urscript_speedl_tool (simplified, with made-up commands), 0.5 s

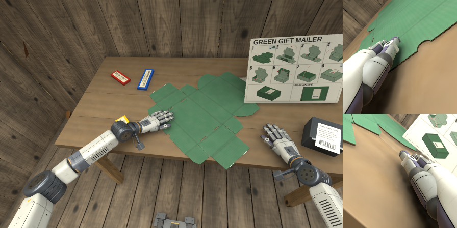R 365 779 358, -9 91 40, -10 -41 91, 29, tips 56 104 74, 27 144 97, 5 153 102, -18 145 97, -40 123 85. L -138 774 480, 23 95 19, -75 30 -59, 30, tips 55 -104 74, 27 -144 96, 4 -154 101, -18 -147 96, -40 -123 85. Base. Camera 1533, -8 80 60, 100 10 0

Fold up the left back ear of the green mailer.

right: speedl(in_tool([0.000, 0.000, 0.000, 0.00, 0.00, 0.00]), a=5)
right: rq_move(177)
right: set_thumb([0.000, 0.000, 0.000])
right: set_index([0.000, 0.000, 0.000])
right: set_middle([0.000, 0.000, 0.000])
right: set_ring([0.000, 0.000, 0.000])
right: set_little([0.000, 0.000, 0.000])
left: speedl(in_tool([0.000, 0.000, 0.000, 0.00, 0.00, 0.00]), a=5)
left: rq_move(217)
left: set_thumb([0.000, 0.000, 0.000])
left: set_index([0.002, 0.001, 0.002])
left: set_middle([0.000, 0.002, -0.002])
left: set_ring([0.000, 0.000, 0.000])
left: set_little([0.000, 0.000, 0.000])
set_base([0.000, 0.000, 0.000])
